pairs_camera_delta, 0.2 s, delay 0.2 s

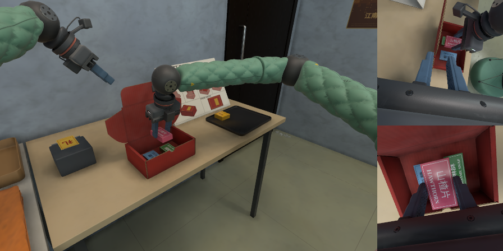R -99 22 760, -15 77 62, 76 -31 57, 44. L -250 -144 642, 50 48 72, 65 34 -68, 23. Base. Camera 485, -2 -89 -46

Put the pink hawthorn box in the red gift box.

R: position x=-33 y=+14 z=-21 rotation rx=+0.0 ry=-0.2 rz=+0.2 grip=-2 | L: position x=+1 y=+0 z=+0 | base forward=+0 left=+0 turn_left=+0.0
